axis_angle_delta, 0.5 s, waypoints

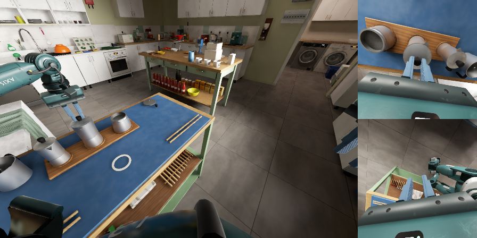R 330 -318 1092, -1 1 -100, -99 -11 1, 25. L 428 512 1004, 0 1 -100, -84 54 1, 17. Base. Head 11 39. Camera 113 16 1311, 77 15 -62, 19 -98 0

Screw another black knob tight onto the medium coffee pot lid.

right position: 0.0 0.0 0.0
left position: 0.0 0.0 -0.3; rotation: -0.01 0.01 -1.00 50.3; gripper: 0.0
base: 0.0 0.0 0.0
